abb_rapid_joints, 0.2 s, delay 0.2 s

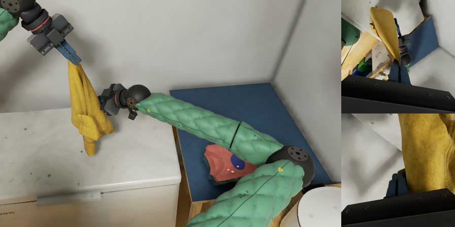R joints 75 57 -82 117 -88 25 -30, 765 -96 263, 38 82 -43, -92 30 -25, 3. L joints 81 21 -52 105 -88 98 122, 700 -90 494, 4 -47 -88, 63 -67 38, 3. Torso joints 746. Camera 49 -334 945, 69 -5 -73, -4 -100 3
T_ROB_R: MoveAbsJ [75.0,56.8,-81.6,116.7,-87.5,25.5,-29.7], vmax, fine, tool0;
T_ROB_R: g_MoveTo 2.5;
T_ROB_L: MoveAbsJ [81.3,20.5,-51.7,105.1,-88.2,98.0,122.1], vmax, fine, tool0;
T_ROB_L: g_MoveTo 2.5;
Set_torso [746.0];

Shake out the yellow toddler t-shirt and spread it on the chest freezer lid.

T_ROB_R: MoveAbsJ [74.2,53.8,-77.0,109.9,-68.1,40.5,-51.3], vmax, fine, tool0;
T_ROB_R: g_MoveTo 0.2;
T_ROB_L: MoveAbsJ [82.3,19.8,-53.7,106.4,-88.2,99.5,120.8], vmax, fine, tool0;
T_ROB_L: g_MoveTo 0.0;
Set_torso [747.4];
